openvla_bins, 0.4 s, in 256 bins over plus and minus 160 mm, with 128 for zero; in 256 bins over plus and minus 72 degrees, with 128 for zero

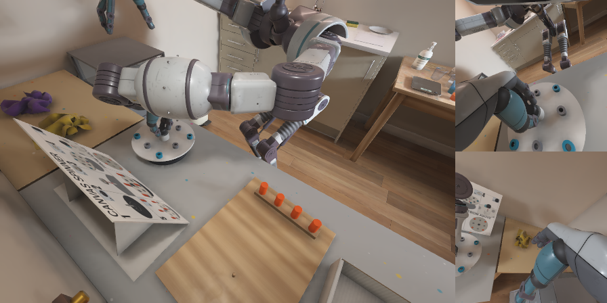R -344 -444 738, -6 69 72, -87 32 -37, 119, tips 21 -14 152, 30 130 154, 6 130 155. L -239 -84 754, -7 69 72, -36 66 -66, 24, tips 21 -35 153, 34 -80 155, 9 -80 155. Camera 1405, 6 -69 -72

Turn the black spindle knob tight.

128 128 128 128 128 128 255 128 128 128 128 128 128 128 128 128 127 128 128 128 134 134 58 129 130 128 128 124 129 128 126 129
